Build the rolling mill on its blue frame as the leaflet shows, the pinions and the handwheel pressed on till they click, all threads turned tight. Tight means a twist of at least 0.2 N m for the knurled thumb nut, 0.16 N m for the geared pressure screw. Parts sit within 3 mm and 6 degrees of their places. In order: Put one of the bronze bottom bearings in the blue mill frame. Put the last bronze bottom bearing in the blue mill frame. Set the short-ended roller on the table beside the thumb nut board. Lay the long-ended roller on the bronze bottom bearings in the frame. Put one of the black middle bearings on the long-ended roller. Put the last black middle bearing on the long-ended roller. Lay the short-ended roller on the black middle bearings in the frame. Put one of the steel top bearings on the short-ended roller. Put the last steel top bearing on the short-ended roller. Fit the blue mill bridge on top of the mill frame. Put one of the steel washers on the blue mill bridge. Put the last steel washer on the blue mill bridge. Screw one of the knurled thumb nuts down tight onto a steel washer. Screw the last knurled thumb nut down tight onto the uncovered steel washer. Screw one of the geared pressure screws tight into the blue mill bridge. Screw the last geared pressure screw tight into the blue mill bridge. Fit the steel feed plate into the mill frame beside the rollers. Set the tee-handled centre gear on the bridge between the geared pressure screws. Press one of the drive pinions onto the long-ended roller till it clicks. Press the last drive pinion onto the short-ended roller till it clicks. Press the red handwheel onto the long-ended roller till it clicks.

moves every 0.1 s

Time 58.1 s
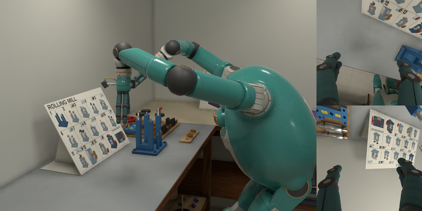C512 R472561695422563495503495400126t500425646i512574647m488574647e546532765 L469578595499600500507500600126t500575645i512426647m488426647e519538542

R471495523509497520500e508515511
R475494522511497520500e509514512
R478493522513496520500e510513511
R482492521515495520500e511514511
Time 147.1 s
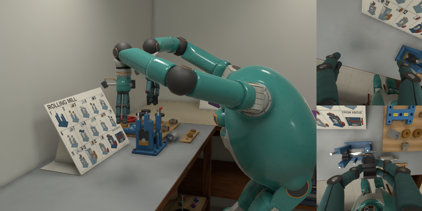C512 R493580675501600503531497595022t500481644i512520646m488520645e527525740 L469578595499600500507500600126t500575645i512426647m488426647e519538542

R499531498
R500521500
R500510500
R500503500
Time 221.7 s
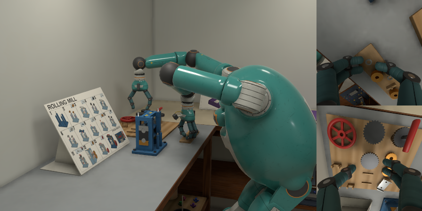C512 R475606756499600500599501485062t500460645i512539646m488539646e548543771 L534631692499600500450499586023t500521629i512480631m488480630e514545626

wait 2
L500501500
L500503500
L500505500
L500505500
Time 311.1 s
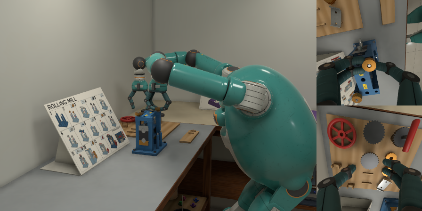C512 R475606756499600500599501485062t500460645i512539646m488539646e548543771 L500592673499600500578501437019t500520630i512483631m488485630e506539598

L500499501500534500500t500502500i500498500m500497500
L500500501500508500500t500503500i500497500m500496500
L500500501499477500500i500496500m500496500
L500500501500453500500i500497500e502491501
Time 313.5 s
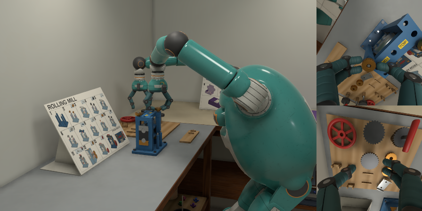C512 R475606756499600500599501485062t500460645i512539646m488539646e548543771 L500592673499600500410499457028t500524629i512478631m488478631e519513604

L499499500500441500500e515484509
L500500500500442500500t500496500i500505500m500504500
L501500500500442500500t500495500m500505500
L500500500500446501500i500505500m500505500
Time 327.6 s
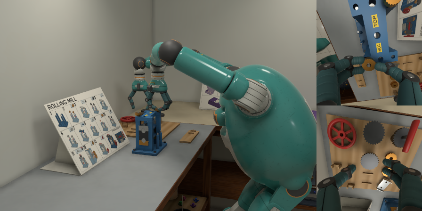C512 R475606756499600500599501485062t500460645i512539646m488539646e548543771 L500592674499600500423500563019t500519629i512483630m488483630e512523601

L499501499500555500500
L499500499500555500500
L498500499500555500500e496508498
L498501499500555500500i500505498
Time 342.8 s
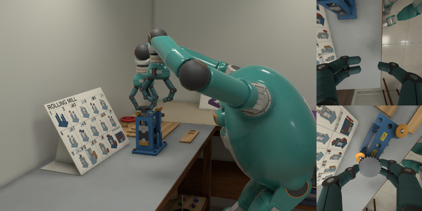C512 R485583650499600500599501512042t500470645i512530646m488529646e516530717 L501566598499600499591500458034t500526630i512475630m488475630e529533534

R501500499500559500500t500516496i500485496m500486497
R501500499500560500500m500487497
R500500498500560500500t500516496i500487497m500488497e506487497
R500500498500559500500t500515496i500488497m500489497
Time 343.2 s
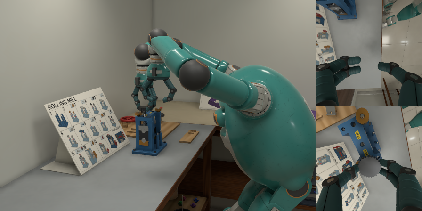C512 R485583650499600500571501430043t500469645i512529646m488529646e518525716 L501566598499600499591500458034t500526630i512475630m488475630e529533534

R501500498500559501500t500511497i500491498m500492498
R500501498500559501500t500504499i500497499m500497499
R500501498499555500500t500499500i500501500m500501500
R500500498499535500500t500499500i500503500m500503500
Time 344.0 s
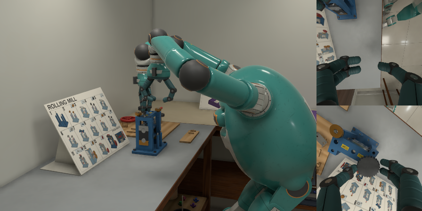C512 R485583650499600500538500408051t500465645i512533646m488532646e520522715 L501566598499600499591500458034t500526630i512475630m488475630e529533534

R500501500500441499500e496509503
R500500500499441500500
R500500500499442500500
R500501500500442499500
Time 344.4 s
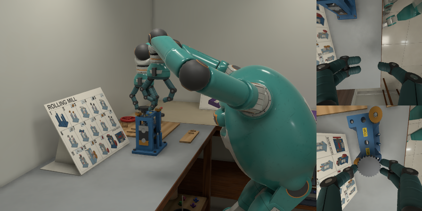C512 R485583650499600499596500471050t500465645i512533646m488532646e518527717 L501566598499600499591500458034t500526630i512475630m488475630e529533534

R500500500500442499500m500501500
R500500500500442500500
R500500500500441500500e497507500
R500500500500441500500t500499500m500501501
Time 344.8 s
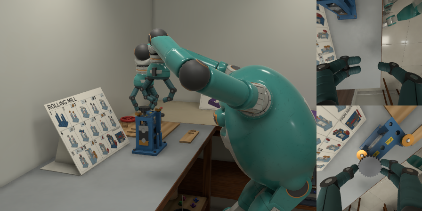C512 R485583650500600500582500557051t500465645i512533646m488533646e516531717 L501566598499600499591500458034t500526630i512475630m488475630e529533534

R500500500500442500500i500501501
R500501500500442500500
R500500500500442499500
R500500500500442499500
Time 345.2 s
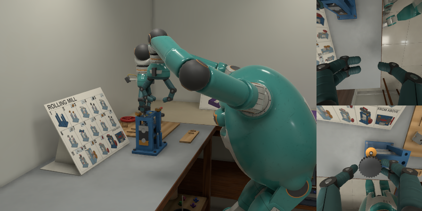C512 R485583650500600500520500598052t500465645i512534647m488534647e514535717 L501566598499600499591500458034t500526630i512475630m488475630e529533534

R500500500500442500500e498506500
R500500500499442500500
R500500500500441499500
R500501500500441499500
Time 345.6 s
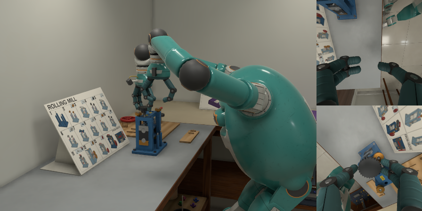C512 R485583650500600500428500570052t500465645i512534647m488534647e513539717 L501566598499600499591500458034t500526630i512475630m488475630e529533534

R500500499500442500500
R500500500500442500500e499504500
R500500500500441500500e500500500
R500499500500441499500e502494502
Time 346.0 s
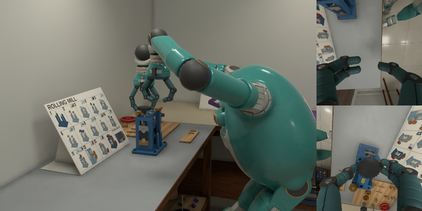C512 R485583650499600500401499488052t500465645i512534647m488534647e513541717 L501566598499600499591500458034t500526630i512475630m488475630e529533534

R500500500500442499500t500504500i500495500m500495500
R500500500500442499500t500505500
R500500500499446499500t500501500i500494500m500495500
R499500500499466500500t500503499i500498499m500498499
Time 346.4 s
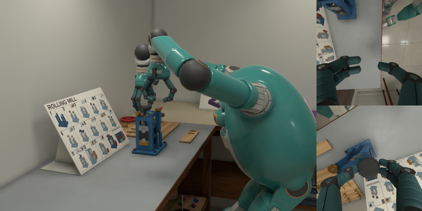C512 R485583650500600500440499420047t500465646i512530647m488529647e512542717 L501566598499600499591500458034t500526630i512475630m488475630e529533534

Rt500513497i500492498m500492498
Rt500523494i500486496m500486496
Rt500525492i500485495m500484495
R499500500500504500500t500525493i500485496m500483496
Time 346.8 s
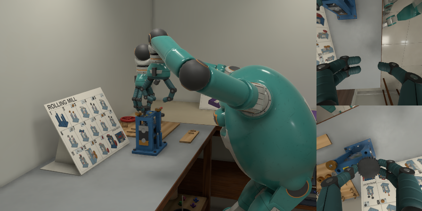C512 R485583650500600500443500418042t500468645i512527646m488528646e512542717 L501566598499600499591500458034t500526630i512475630m488475630e529533534

R499499499500524500500t500523493i500486496m500484496e502493501
R498499499500547501500t500521494i500487497m500486496
R499499500500557501500t500520495i500488498m500486497
R499499500500559500500t500519495i500489498m500487497
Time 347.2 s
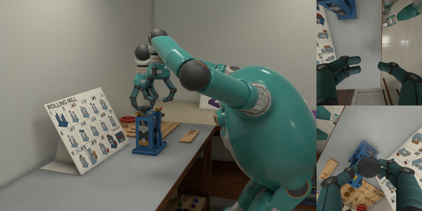C512 R485583650499600500404499471043t500468645i512527646m488528646e513540717 L501566598499600499591500458034t500526630i512475630m488475630e529533534

R499499499500559500500
R499499499500558501500t500517496i500489497m500488497
R500500499500558501500i500490497e503490500
R500500499500558500500t500516496
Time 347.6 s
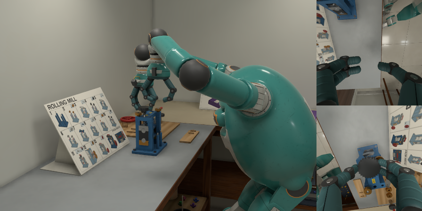C512 R485583650499600500417499556043t500468645i512528646m488529646e514537718 L501566598499600499591500458034t500526630i512475630m488475630e529533534

R500499499500558500500m500488497
R500499499500558500500t500514497
R500500499500558500500
R500500499500558501500e504489499
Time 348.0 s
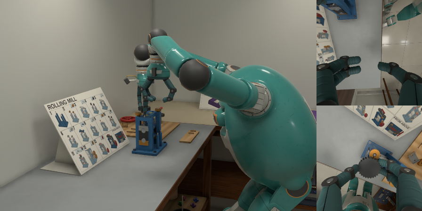C512 R484583650500600500491500600043t500469645i512529646m488529646e515534717 L501566598499600499591500458034t500526630i512475630m488475630e529533534

R500499499500558501500
R500499498500558500500
R500500498500558500500
R500500498500557501500e505487498
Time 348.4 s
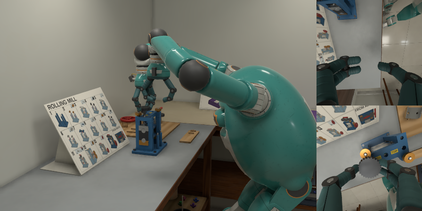C512 R484583650500600500570500571043t500470645i512529646m488530646e517529717 L501566598499600499591500458034t500526630i512475630m488475630e529534534

R501500498500558501500
R500500498500558500500
R500500497500558500500
R500499497500558501500
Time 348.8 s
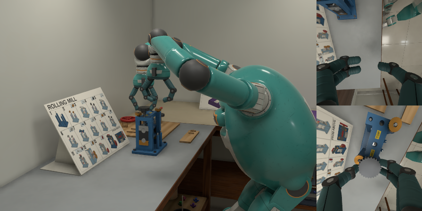C512 R485583651500600500600500491043t500469645i512529646m488530646e519525716 L501566598499600499591500458034t500526630i512475630m488475630e529533534

R500500497500557501500
R499500497500558501500e506486493
R499500497500558500500
R499500497500558501500t500510497i500491498m500490498
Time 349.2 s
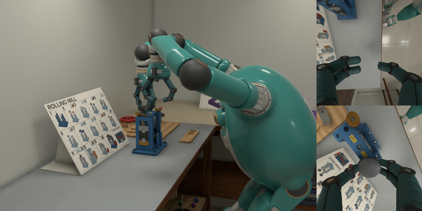C512 R485583650500600500557500418043t500469645i512528646m488529646e521519715 L501566598499600499591500458034t500526630i512475630m488475630e529533534

R499500497500558501500t500504499i500497499m500497499
R498500498500554501500t500500499i500501500m500501500
R498500499500534501500t500499500i500503500m500503500
R499499499500508500500t500498500i500504500m500505500
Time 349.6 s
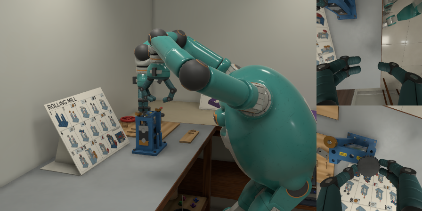C512 R484583650499600500498500400048t500465645i512530646m488530646e523515713 L501566598499600499591500458034t500526630i512475630m488475630e529533533

R501500499500477499500
R501500500500454499500
R500500500499444500500t500501500e494510504
R499500500499441500500i500501500
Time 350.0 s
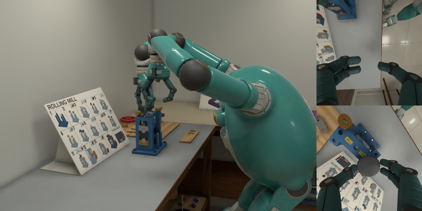C512 R485583650499600500552500415052t500464645i512532646m488533646e521519714 L501566598499600499591500458034t500526630i512475630m488475630e529533534

R500500500500441500500
R500500500500442499500
R500500500500442499500i500501501
R500501500500441500500e496509503
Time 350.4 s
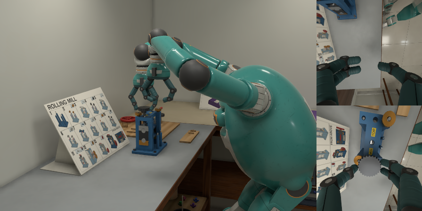C512 R484583650500600500600500498051t500465645i512533646m488533646e519524716 L501566598499600499591500458034t500526630i512475630m488475630e529533534

R500501500500441500500
R500500500500442500500
R500500500500442500500
R500500500500441499500
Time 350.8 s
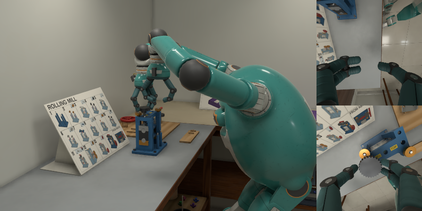C512 R484583650499600500565501576052t500465645i512534647m488533646e517529717 L501566598499600499591500458034t500526630i512475630m488475630e529533533

R500500499500442499500e497508500
R500500500500442500500
R500500500500442500500
R500500500500442499500
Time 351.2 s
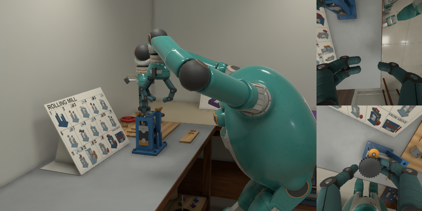C512 R484583650499600500493500600052t500465645i512534647m488534646e515533717 L501566598499600499591500458034t500526630i512475630m488475630e529533534

R500500500500441499500
R500500500499441500500e498507502
R500500500499442500500
R500500500500442499500
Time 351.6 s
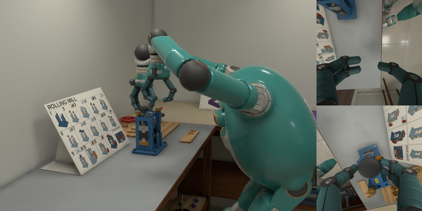C512 R484583650499600500413500548052t500465645i512534647m488534646e514536718 L501566598499600499591500458034t500526630i512475630m488475630e529534534

R500500500500441499500
R500500500500441500500e498505500
R500500500500442500500
R500500500500442500500i500495500m500496501
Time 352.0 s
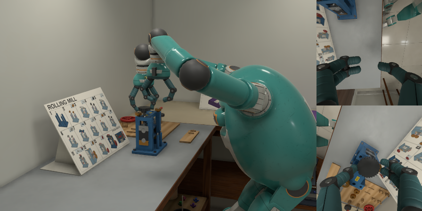C512 R485583650499600500407499463052t500465646i512534647m488534646e513539717 L501566598499600499591500458034t500526630i512475630m488475630e529533534

R500501500500442499500
R500500500500446500500i500495500m500495500
R500500500500466500500t500504499i500498499m500499499
Rt500513498i500493498m500493498
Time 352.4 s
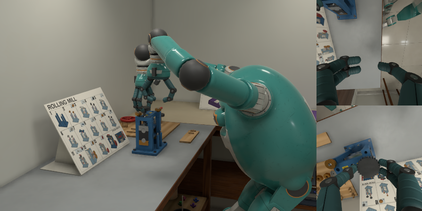C512 R485583650499600500447500415047t500465645i512529647m488529646e512543717 L501566598499600499591500458034t500526630i512475630m488475630e529533534

R499500500500498500500t500522494i500486496m500487496
Rt500528491i500481494m500482495
Rt500525492i500483495m500484496
R499499499500505500500t500524493
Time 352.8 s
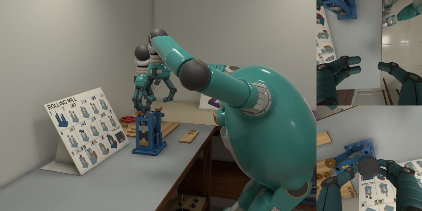C512 R485583650500600500447500415042t500468645i512527646m488528646e512543717 L501566598499600499591500458034t500526630i512475630m488475630e529533534

R499499499500525500500t500522494i500484496m500486497e502493501
R499499498500547501500t500521494i500485496
R499499499500557501500t500520494i500486496m500487497
R499499499500559501500t500520495i500487497m500488497
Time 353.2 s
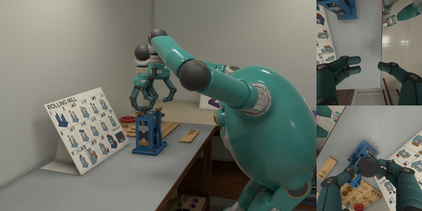C512 R485583650499600500406499467043t500468645i512527646m488528646e513540717 L501566598499600499591500458034t500526630i512475630m488475630e529533534

R499499498500560500500t500519495
R499499498500560500500i500488497
R499499498500560501500t500518495m500489497
R500499498500560501500e504490502
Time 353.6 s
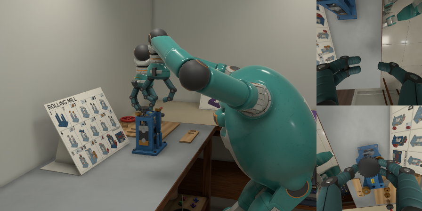C512 R485583650500600501415500553043t500468645i512527646m488528646e513538717 L501566598499600499591500458034t500526630i512475630m488475630e529533534

R500499498500559501500
R499499498500559501500
R499499498500560501500
R499499498500560501500t500517496i500486497m500486497e504489499
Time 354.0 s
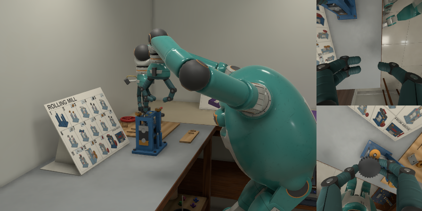C512 R485583650500600501487499599043t500469645i512529646m488529646e515534717 L501566598499600499591500458034t500526630i512475630m488475630e529533534

R499499498500560501500
R499499498500560501500
R499499498500559501500
R499500499500559501500t500514497e505488499
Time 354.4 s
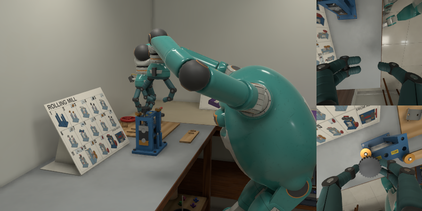C512 R484583650500600501568500573043t500470645i512529647m488530646e516530717 L501566598499600499591500458034t500526630i512475630m488475630e529534534

R500500498500560501500t500513497i500485496m500486497
R500499498500560501500t500512497i500486496
R499500498499559501500m500487497
R499500498499559501500t500512497i500487497m500488497
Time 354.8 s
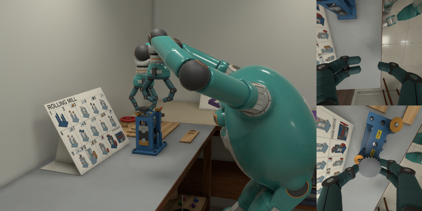C512 R485583650500600500600500504043t500470645i512529647m488530646e518525716 L501566598499600499591500458034t500526630i512475630m488475630e529533534

R499500498500559501500e506486495
R499500497500560501500
R499500497500560501500
R499500498500560501500t500510498i500491498m500492499
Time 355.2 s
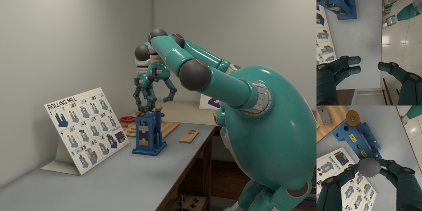C512 R485583650500600500557501418043t500468645i512528646m488529646e521520715 L501566598499600499591500458034t500526630i512475630m488475630e529533534

R498500498500559501500t500504500i500497500m500498500
R498500498500555501500t500500499i500501500m500501500
R498500498500536500500t500499500i500503500m500503500
R499500499499510500500t500498499i500504500m500505500
